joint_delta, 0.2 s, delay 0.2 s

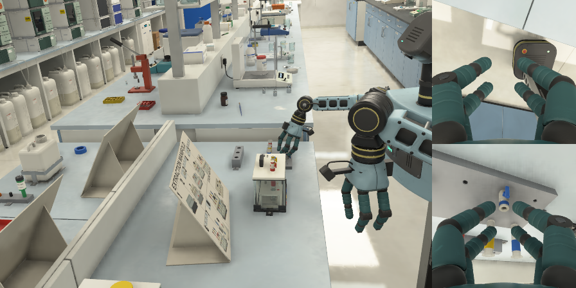R joints 114 130 -115 105 -95 65 62, 297 -592 54, 42 3 -91, -7 100 0, 19, tips 19 -18 131, 19 18 131, -19 17 131, -19 -18 131. L joints 137 73 -108 111 -67 111 -50, 382 331 318, 0 0 -100, 0 -100 0, 30, tips 19 23 131, 19 -23 131, -19 -23 131, -19 23 131. Torso joints 640. Base. Camera 720 1002 798, -7 -92 -39, -99 11 -7

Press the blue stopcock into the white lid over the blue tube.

R503500483496493486499500i500500500m500500500r500501500 L500500500500500500500501t500500500i500500500m500500500r500500500 B500500500
